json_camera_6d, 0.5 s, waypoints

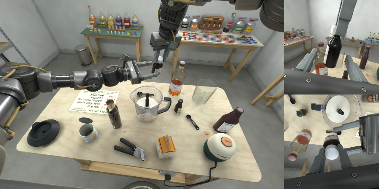R 82 -162 564, -10 52 85, -95 21 -24, 30. L 51 -127 614, 95 -21 24, 31 83 -47, 68. Base. Head 5 49. Camera 693, 0 -66 -75
{"right": {"position": [0.082, -0.162, 0.564], "rotation": [0.300, 0.827, -0.475, -0.949, 0.208, -0.236], "gripper": 0.030}, "left": {"position": [0.051, -0.127, 0.614], "rotation": [0.100, -0.518, -0.850, 0.307, 0.828, -0.469], "gripper": 0.068}, "base": [0.000, 0.000, 0.000], "head": [0.086, 0.849]}

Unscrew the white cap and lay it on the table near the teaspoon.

{"right": {"position": [0.083, -0.162, 0.564], "rotation": [0.299, 0.828, -0.475, -0.949, 0.208, -0.237], "gripper": 0.023}, "left": {"position": [0.090, -0.135, 0.624], "rotation": [0.096, -0.522, -0.847, 0.331, 0.820, -0.468], "gripper": 0.068}, "base": [0.000, 0.000, 0.000], "head": [0.086, 0.849]}
